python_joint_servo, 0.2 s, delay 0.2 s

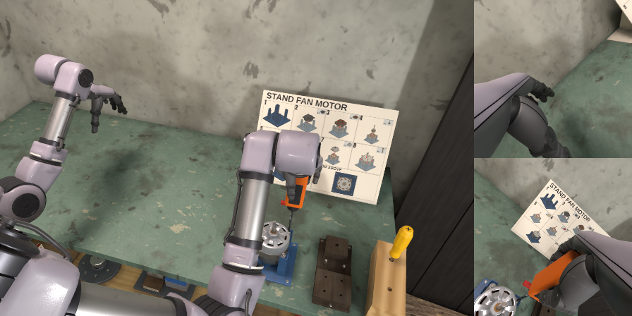R joints 26 33 108 35 -91 0, 562 -414 248, 5 -5 -100, 99 16 4, 36, tips 15 21 124, 23 71 126, 5 73 126, -13 72 121, -32 67 110. L joints 34 -17 99 -17 -96 -3, 598 177 235, 0 0 -100, -100 0 0, 96, tips 15 12 123, 26 -105 124, 5 -106 125, -16 -106 122, -40 -102 103. Torso joints 738. Base. Camera -10 -533 810, 69 32 -64, 44 -90 2
right.servo_j([0.449, 0.573, 1.885, 0.613, -1.593, 0.008])
right.gripper.move(0.036)
right.move_thumb(0.015, 0.021, 0.124)
right.move_index(0.023, 0.071, 0.126)
right.move_middle(0.005, 0.073, 0.126)
right.move_ring(-0.013, 0.072, 0.121)
right.move_little(-0.032, 0.067, 0.110)
left.servo_j([0.590, -0.293, 1.734, -0.294, -1.671, -0.047])
left.gripper.move(0.096)
left.move_thumb(0.015, 0.012, 0.123)
left.move_index(0.026, -0.105, 0.124)
left.move_middle(0.005, -0.106, 0.125)
left.move_ring(-0.016, -0.106, 0.122)
left.move_little(-0.040, -0.102, 0.103)
torso.move(0.738)
base.move(0.000, 0.000, 0.000)

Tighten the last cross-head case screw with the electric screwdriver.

right.servo_j([0.437, 0.572, 1.882, 0.611, -1.584, 0.007])
right.gripper.move(0.020)
right.move_thumb(0.017, 0.057, 0.111)
right.move_index(0.021, 0.053, 0.121)
right.move_middle(0.005, 0.061, 0.122)
right.move_ring(-0.011, 0.064, 0.119)
right.move_little(-0.033, 0.066, 0.110)
left.servo_j([0.590, -0.292, 1.736, -0.294, -1.674, -0.048])
